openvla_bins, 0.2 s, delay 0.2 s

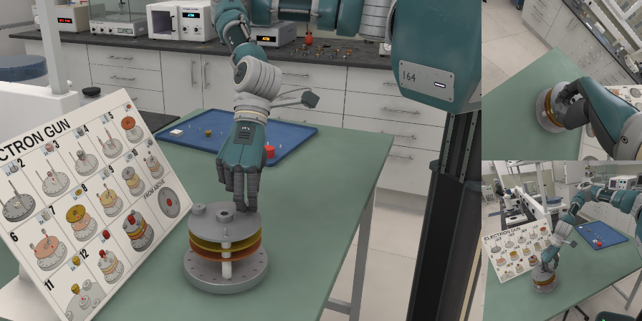R 18 73 817, 2 92 40, -28 39 -88, 15, tips 15 31 123, 24 60 125, 6 63 126, -10 40 60, -21 40 54. Base. Camera 523, -1 -91 -41

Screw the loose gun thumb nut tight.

128 128 128 129 197 158 2 128 128 128 128 128 128 128 128 128 128 128 128 128 128 128 128 128 128
